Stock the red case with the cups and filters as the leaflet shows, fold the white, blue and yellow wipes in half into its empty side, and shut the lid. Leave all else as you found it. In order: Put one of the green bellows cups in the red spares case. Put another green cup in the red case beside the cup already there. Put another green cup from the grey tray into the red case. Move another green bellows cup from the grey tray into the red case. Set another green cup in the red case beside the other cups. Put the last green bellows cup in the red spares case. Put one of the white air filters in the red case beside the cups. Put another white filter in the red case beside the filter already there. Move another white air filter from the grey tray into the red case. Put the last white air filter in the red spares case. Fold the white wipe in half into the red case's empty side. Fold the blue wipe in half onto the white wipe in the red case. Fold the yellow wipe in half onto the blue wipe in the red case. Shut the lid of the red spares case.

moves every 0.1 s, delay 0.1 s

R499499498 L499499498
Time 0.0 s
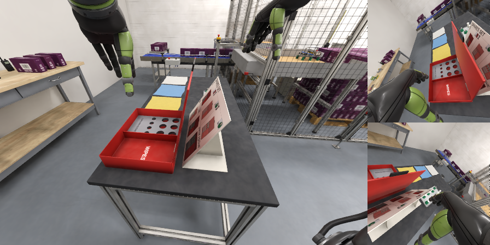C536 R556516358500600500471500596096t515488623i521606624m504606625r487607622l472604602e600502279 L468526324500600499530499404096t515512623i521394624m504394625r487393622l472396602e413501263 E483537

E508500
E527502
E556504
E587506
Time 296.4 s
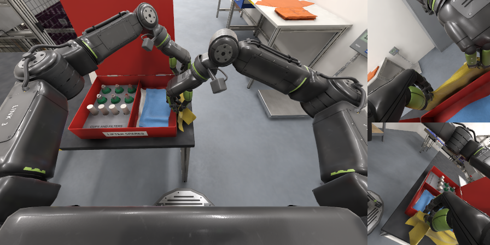C555 R494587324500600500400500500000t516544623i523555625m504553625r487549621l472551609e588558307 L495587367500600500400500500000t515457622i520444625m504448623r487450622l472448610e425546312 E500555

R480506499 L480505499
R480506498 L481506499
R480505498 L481506499
R480505498 L481505499
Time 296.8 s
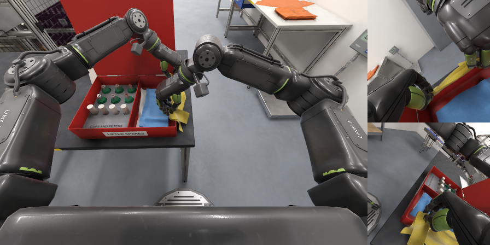C555 R486590324500600500400500500000t516544623i523555625m504553625r487549621l472551609e581559309 L486590367500600500400500500000t515457622i520444625m504448623r487450622l472448610e419548310 E500555

R482504499 L482503499
R484503499 L485503499
R491501498 L491501499e496498499
hold
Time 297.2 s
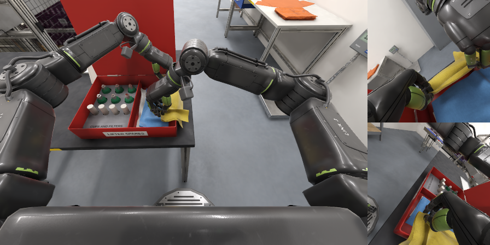C555 R478592324500600500400500500000t516544623i523555625m504553625r487549621l472551609e575560312 L478592367500600500400500500000t515457622i520444625m504448623r487450622l472448610e414550308 E500555

L501498500
hold
R500499499
hold
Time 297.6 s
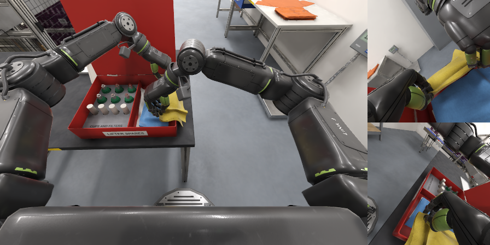C555 R478592324500600500400500500000t516544623i523555625m504553625r487549621l472551609e574560312 L477592367500600500400500500000t515457622i520444625m504448623r487450622l472448610e414549308 E500555

L500499499
hold
R499499498 L499499499
R494500499 L495500499
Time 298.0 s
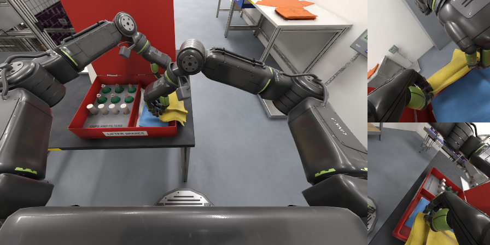C555 R477592324500600500400500500000t516544623i523555625m504553625r487549621l472551609e574560312 L477592367500600500400500500000t515457622i520444625m504448623r487450622l472448610e414549308 E500555

R490502499 L490502499
R488503499 L487503499
R488503498 L487503499
R488503499 L488503499
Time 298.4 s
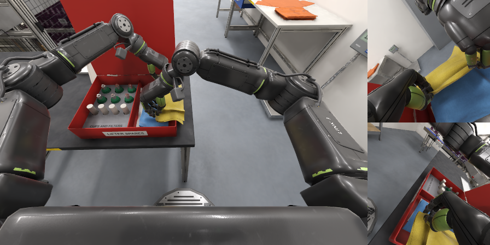C555 R474593324500600500400500500000t516544623i523555625m504553625r487549621l472551609e570560313 L474593367500600500400500500000t515457622i520444625m504448623r487450622l472448610e411550307 E500555

R488503499e489498502 L489503499
R489504499 L489504499
R489504499 L489504499
R489505499 L490505499
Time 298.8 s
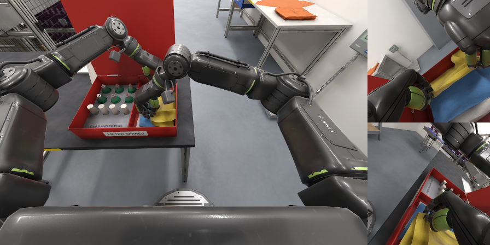C555 R468595324500600500400500500000t516544623i523555625m504553625r487549621l472551609e566560313 L468595367500600500400500500000t515457622i520444625m504448623r487450622l472448610e409551306 E500555

R490505499 L490505500
R491506499 L490505500
R491506498 L491506499
R491507498 L492507499
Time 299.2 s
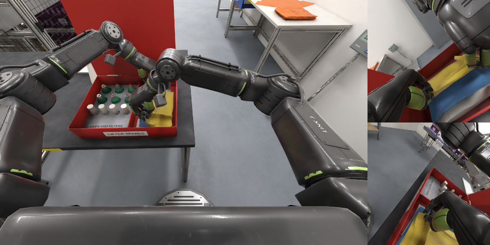C555 R464598324500600500400500500000t516544623i523555625m504553625r487549621l472551609e561562314 L464598367500600500400500500000t515457622i520444625m504448623r487450622l472448610e406553304 E500555

R492508499 L493508499
R494509499 L493509499
R496508499 L495508499
R498504499 L498504499
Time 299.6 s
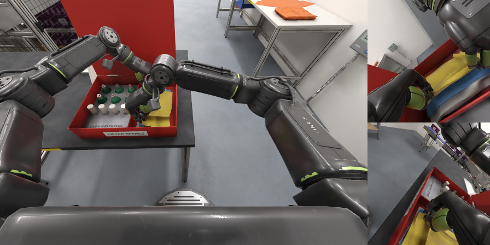C555 R460602324500600500400500500000t516544623i523555625m504553625r487549621l472551609e558564313 L460602367500600500400500500000t515457622i520444625m504448623r487450622l472448610e405555303 E500555

hold
R501499498
hold
Rt503523489i497485494r500501500 Lt503478490i500516494l500499500
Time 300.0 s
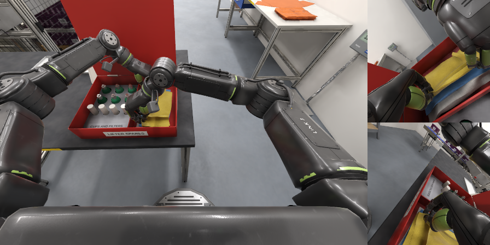C555 R459603324500600500400500500000t516544623i523555625m504553625r487549621l472551609e557564313 L459604367500600500400500500000t515457622i520444625m504448623r487450622l472448610e405556303 E500555

Rt501512494i497492496m501499498r500505501l499505501 L501498500t502488495i501509497m500499500r500495500l500495500
R501498499t500495500i498503499m500508500r500513501l500512501 L501497500t501505500i501497499m500491501r500493500l500489500
R501497499t500485502i499509500m500512501r501510500l500514500 Lt500514502i501491500m500488502r500489500l500486500
Rt500483502i500510500m500511501r501507499 L501497499t499516502i500490500m500489501r501493499l501492500
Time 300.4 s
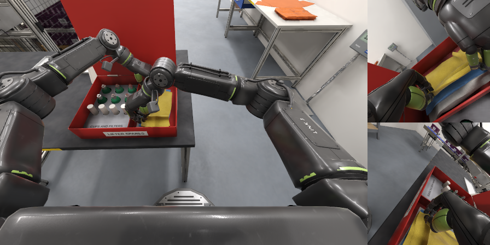C555 R459603324500600500400500500000t515542622i521557625m504557624r487557622l472559610e557564313 L459603368500600500400500500001t516459622i521443625m504443624r487444622l472441610e405556303 E500555

R501497499r500507500l501506499 L501497498t499511502r500492500l500494500
Rt500496500i500502500m500502500 Li500498500r500494500
R501497499l500502500 L501497499
Rm500499500r500501500l500501500 Lt500499500
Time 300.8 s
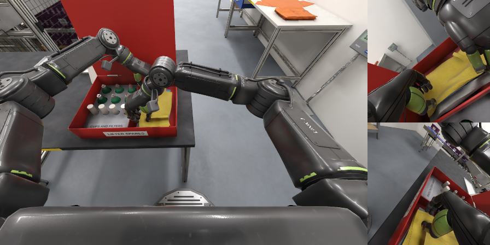C555 R459603324500600500400500500023t515528624i521566625m504566625r488565622l473567609e557564313 L459603367500600500400500500023t515472625i521434625m504434625r488435622l472433610e405555303 E500555

R501497499 L501497499t500499500
hold
R501497499 L501497498
hold
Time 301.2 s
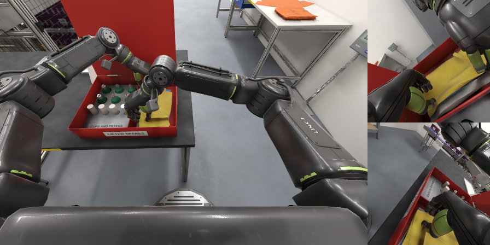C555 R459602324500600500400500500022t515528624i521565625m504565625r488566622l473568609e557564313 L459602368500600500400500500022t515472625i521435625m504434625r488434622l472432610e405555303 E500555

L501498499
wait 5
R502499499 L502498499
hold
hold
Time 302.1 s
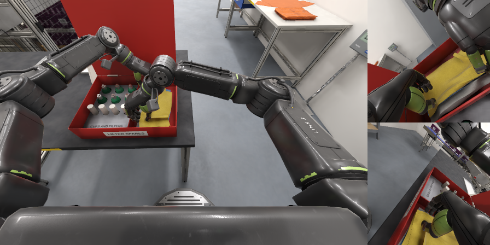C555 R459602324500600500400500500022t515528624i521565625m504565625r488566622l473568609e557563314 L459602368500600500400500500022t515472625i521435625m504434625r488434622l472432610e405555303 E500555

hold
R503492499 L501497498
R505484499 L502494498
R508476498 L503491499
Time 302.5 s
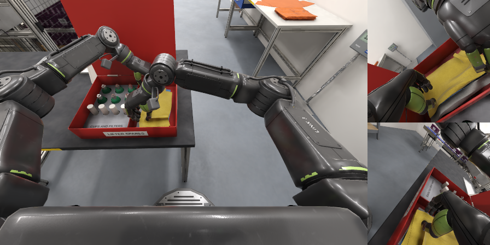C555 R460600324500600500400500500022t515528624i521565625m504565625r488566622l473568609e558563314 L460601367500600500400500500022t515472625i521435625m504434625r488434622l472432610e405555303 E500555

R511473497 L504490499
R515472497 L504489499e502492501
R519473496 L505487499
R524477496 L507486499
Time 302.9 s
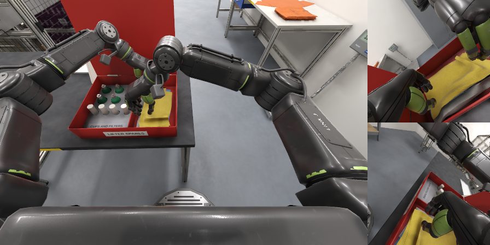C555 R465589323500600501400500500022t515528624i521565625m504565625r488566622l473568609e561558314 L461597368500600500400500500022t515472625i521435625m504434625r488434622l472432610e405553304 E500555

R529482494e525491497 L508486498
R531486494e528494495 L509488499
R532488493e528496494 L509490499
R532491493 L509493499
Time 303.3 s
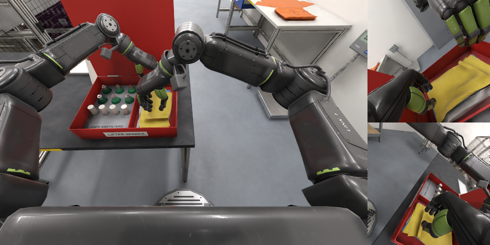C555 R477583321500600501400500500022t515528624i521565625m504565625r488566622l473568609e571555313 L464593368500600500400500500022t515472625i521435625m504434625r488434622l472432610e406550305 E500555

R532492493 L509495498
R533492493 L510493499
R533495493 L510495499
R532497493 L510496499
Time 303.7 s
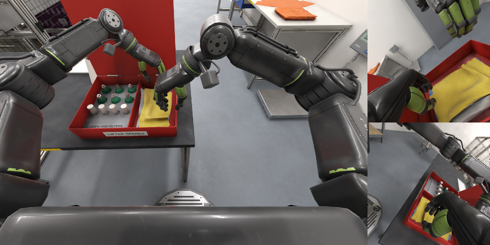C555 R491579319500600501400500500022t515528624i521565625m504565625r488566622l473568609e584554309 L468590368500600500400500500022t515472625i521435625m504434625r488434622l472432610e408549306 E500555

R529498493 L510497499
R524498494 L508498499
R518498496 L505498499
R509499497
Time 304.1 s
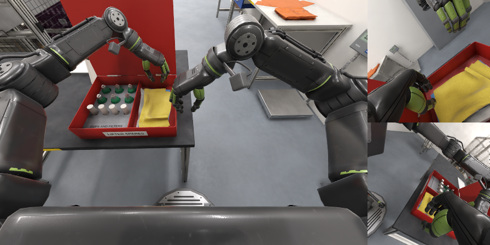C555 R502578317500600500400500500022t515528624i521565625m504565625r488566622l473568609e595555304 L471589368500600500400500500022t515472625i521435625m504434625r488434622l472432610e410548307 E500555

hold
L500499498
hold
hold
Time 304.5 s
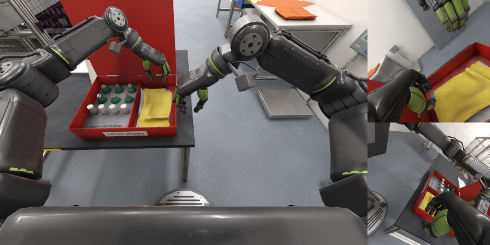C555 R504578316500600500400500500022t515528624i521565625m504565625r488566622l473568609e597555302 L471589368500600500400500500022t515472625i521435625m504434625r488434622l472432610e410548307 E500555

hold
hold
hold
L499499499
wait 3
L501505495
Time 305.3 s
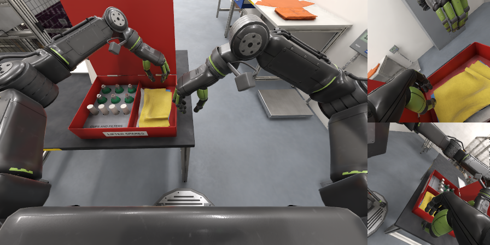C555 R504578316500600500400500500022t515528624i521565625m504565625r488566622l473568609e597555303 L471589368500600500400500500022t515472625i521435625m504434625r488434622l472432610e410548307 E500555

L502512491
L502517489
L501520489
L501521490
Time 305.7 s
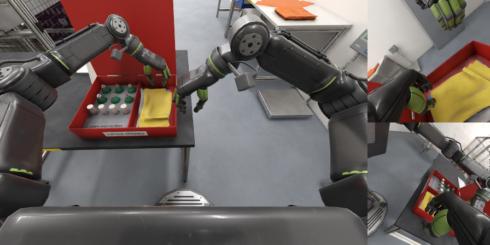C555 R504578316500600500400500500022t515528624i521565625m504565625r488566622l473568609e597555303 L472594365500600500400500500022t515472625i521435625m504434625r488434622l472432610e408551306 E500555

L501522493e496508497
L501521497
L501520498
L501515498
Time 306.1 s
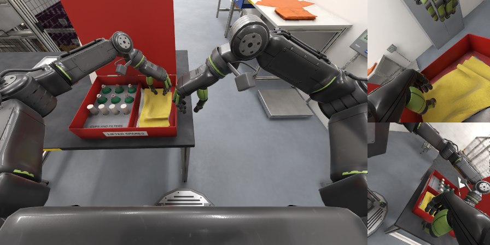C555 R504578316500600500400500500022t515528624i521565625m504565625r488566622l473568609e597555303 L472604362500600500400500500022t515472625i521435625m504434625r488434622l472432610e406555304 E500555

L500510499
hold
L500500499
hold
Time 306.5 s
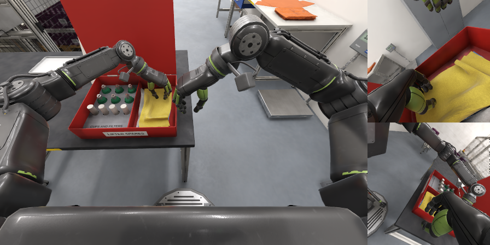C555 R504578316500600500400500500022t515528624i521565625m504565625r488566622l473568609e597555303 L472609362500600500400500500022t515472625i521435625m504434625r488434622l472432610e406558304 E500555

hold
L499499500
L498500501
L498500501
L498500501
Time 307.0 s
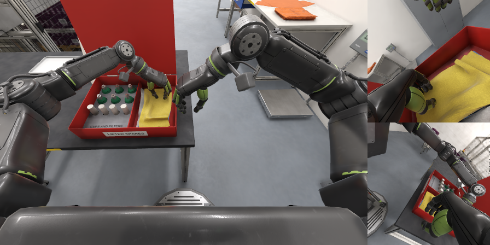C555 R504578316500600500400500500022t515528624i521565625m504565625r488566622l473568609e597555303 L472609362500600500400500500022t515472625i521435625m504434625r488434622l472432610e406558304 E500555

L498500501
L499501500
L499500500
hold
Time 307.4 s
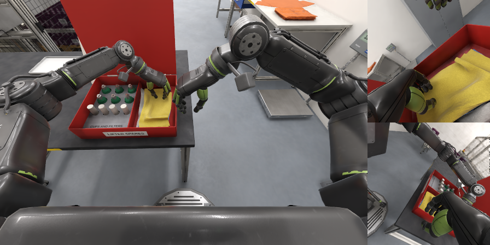C555 R504578316500600500400500500022t515528624i521565625m504565625r488566622l473568609e597555303 L471610363500600500400500500022t515472625i521435625m504434625r488434622l472432610e406558304 E500555

hold
hold
L500500499
L499501500
hold
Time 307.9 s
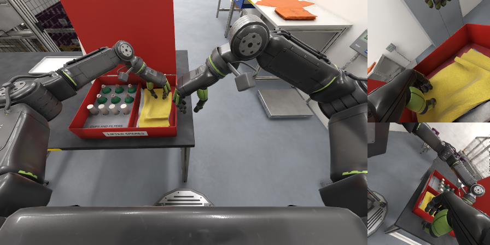C555 R504578316500600500400500500022t515528624i521565625m504565625r488566622l473568609e597555303 L471610363500600500400500500022t515472625i521435625m504434625r488434622l472432610e406558304 E500555

L498499500
L498499501
L498500501
L499500500
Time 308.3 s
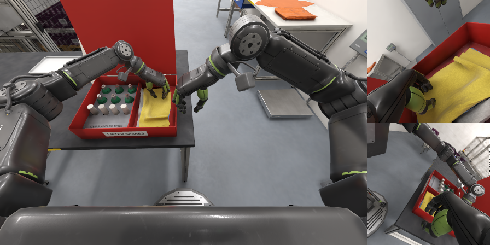C555 R504578317500600500400500500022t515528624i521565625m504565625r488566622l473568609e597555303 L470610364500600500400500500022t515472625i521435625m504434625r488434622l472432610e407559304 E500555

L499499499i500500501
hold
hold
R492499501500500501500t500493500i500507500m500507500r500507500l500507500
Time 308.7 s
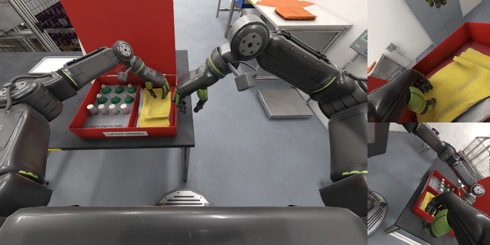C555 R504578317500600500400500500022t515528624i521565625m504565625r488566622l473568609e597555303 L469610364500600500400500500022t515472625i521434626m504434625r488434622l472432610e407559304 E500555

R483500503t500481500i500519500m500517500r500517500l499519500
R477501504500500502500t500472501i500527501m500523501r500524500l498525498
R475502504t500478500i500521500l500519497e481499510
R475504504500500502500m500514500r500513499l501509498e482501509 Li500501499
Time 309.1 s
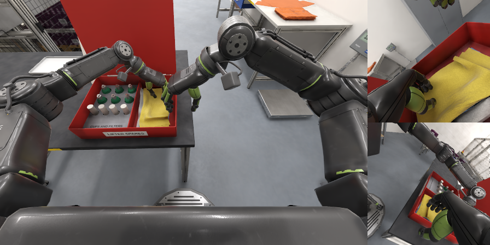C555 R496579318498600500400498500065t515506625i521588626m504585626r488586622l471590608e592556305 L469610364500600500400500500022t515472625i521434626m504434625r488434622l472432610e407559304 E500555

R475505504e480502509
R475507504500500502500l500501500
R475508503
R476510503
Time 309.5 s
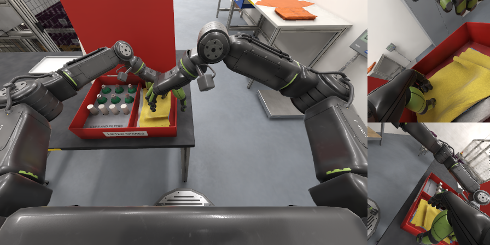C555 R485582320496600499400496500080t515499624i521594625m504594626r487594621l472595607e583556309 L469611364500600500400500500022t515472625i521435625m504434625r488434622l472432610e407559304 E500555

R477511503501501501500
R478514502
R480517501
R485520501
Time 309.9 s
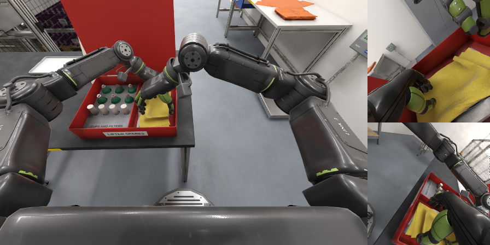C555 R475588322495600500400495501080t515499624i521594625m504595626r487595621l472596607e574559312 L469611364500600500400500500022t515472625i521435625m504434625r488434622l472432610e407559304 E500555

R490523500
R495524500
R499525499 Li500499500
R501525499
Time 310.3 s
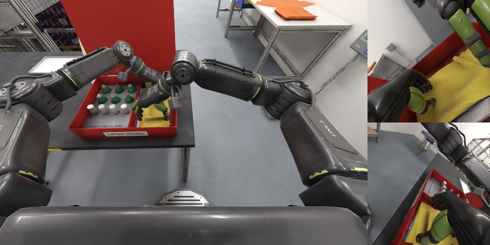C555 R471598322495600500400495501080t515499624i521594625m504595626r487595621l472596607e570564312 L470611364500600500400500500022t515472625i521435625m504434625r488434622l472432610e407559304 E500555

R502524499e502511497
R501518499e502506498
R501512500e501506498
R501506500 Li500500501
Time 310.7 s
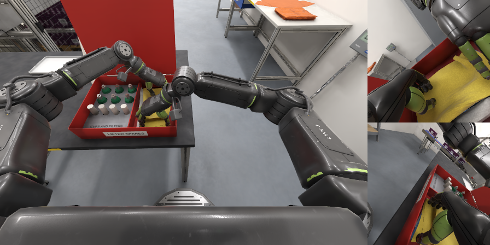C555 R471607322495600500400495500080t515499624i521594625m504595626r487595621l472596607e571569311 L469610364500600500400500500022t515472625i521434625m504434625r488434622l472432610e407559304 E500555

hold
hold
hold
R500500499
R500502499
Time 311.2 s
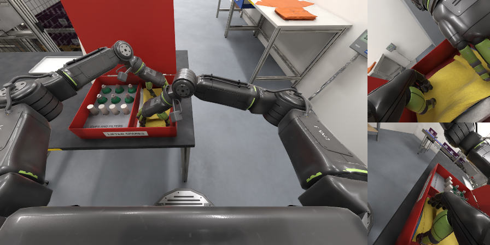C555 R471609322495600500400495501080t515499624i521594625m504595626r487595621l472596607e571570310 L469611364500600500400500500022t515472625i521435626m504434625r488434622l472432610e407559304 E500555

R500503499 Li500500499
R501503499
R501503499
R500503499
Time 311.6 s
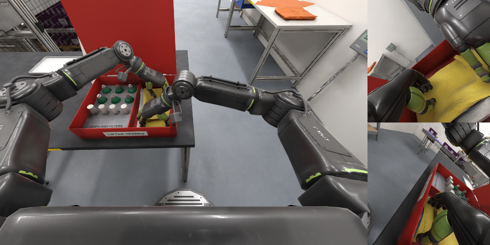C555 R471610322495600500400495500080t515499624i521594625m504595626r487595621l472596607e571571310 L469611364500600500400500500022t515472625i521435625m504434625r488434622l472432610e407559304 E500555

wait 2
R501501499i499501500
Rm500500499
hold
L500499500i500500501
Rt499501501 L499499501
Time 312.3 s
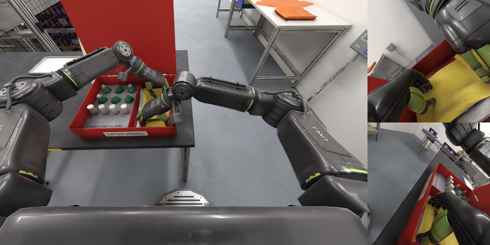C555 R470611322495600500400495500080t515499624i521594625m504594625r487595621l472596607e571572310 L469611364500600500400500500022t515472625i521435625m504434625r488434622l472432610e407559304 E500555

L499499502
L499499502i500501500
R501501499i501500500m500500501 L499499502
Rt500499500m500499501r500497500l501497501 L499500502
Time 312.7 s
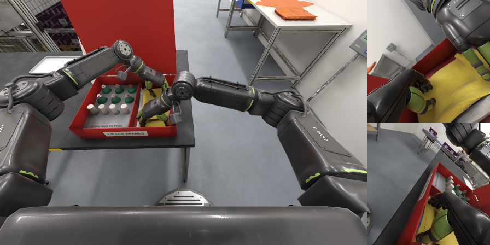C555 R470611322495600500400495500080t515499625i521594625m504594625r487595621l472596607e571572310 L469610365500600500400500500022t515472625i521435626m504434625r488434622l472432610e407559305 E500555

Rt500504500i500497500m500498500r500494500l501495502 L499500502
Rt500508501i500495501m500497500 L498499501
Rm500497500 L498499501i500500499
Rt501505500i500497500m500497500r500498500l500498501 L499499501
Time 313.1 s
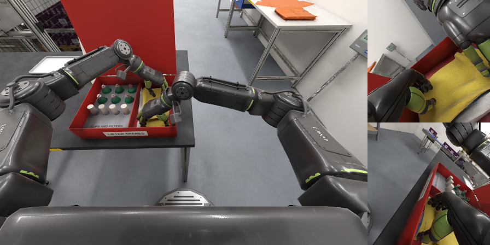C555 R470611322495600500400495501074t514503625i521591626m504592625r488589621l473591609e571572310 L468610366500600500400500500022t515472625i521435626m504434625r488434622l472432610e408559305 E500555

Rt501501500i500499500m500499500 L500499501
Rt501499500i500501500
Rt501499500i500500499m500499500r500498500l500498500 L501499499
Rt501498499
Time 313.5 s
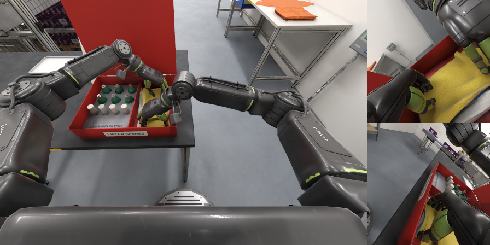C555 R470611322495600500400495500071t514504625i521590626m504591625r488588621l473589609e571572310 L468611367500600500400500500022t515472625i521435625m504434625r488434622l472432610e408559305 E500555

hold
Rm500499500r500498500l500499500
Rt501500500i500499501m500497500r500497500l500498500 L500499499
L499499500i500500501
Ri500498500 L498499501
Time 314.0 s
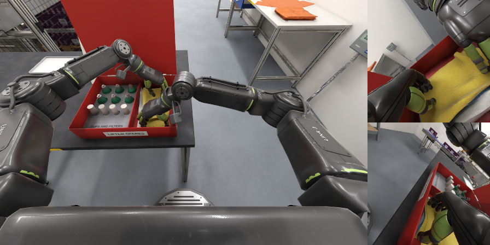C555 R470611322495600500400495500072t514503624i521590625m504590625r488585621l473586609e571572310 L468611367500600500400500500022t515472625i521435625m504434625r488434622l472432610e408559305 E500555

L498499502
L498499502
Rm500499500r500499500l500499500 L499499501
L499499501
